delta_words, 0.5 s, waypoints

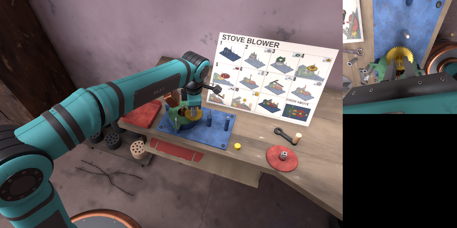R 36 707 586, 0 100 0, 1 0 -100, 21. Camera 1583, -6 77 63, 100 7 0

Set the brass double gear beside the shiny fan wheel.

R up 50 away 3 tipaway 0 close 10
